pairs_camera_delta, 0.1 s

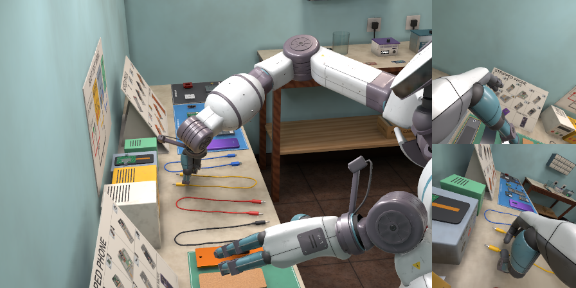R -90 116 1799, -14 88 45, 19 -42 89, 7, tips 24 38 133, 26 77 135, 9 54 93. L 75 175 963, -40 23 89, 86 -25 45, 119, tips 21 14 152, 30 -130 154, 6 -130 154. Base. Camera 891, -3 -90 -42

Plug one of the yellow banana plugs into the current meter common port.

R: position x=-2 y=+17 z=+10 rotation rx=+0.0 ry=-0.1 rz=+0.2 grip=-2 thumb thumb_x=+0 thumb_y=-2 thumb_z=+0 index index_x=+0 index_y=-1 index_z=+0 middle middle_x=-1 middle_y=+0 middle_z=+0 | L: position x=+0 y=+0 z=+0 rotation rx=+0.0 ry=+0.0 rz=+0.1 | base forward=+0 left=+0 turn_left=+0.0
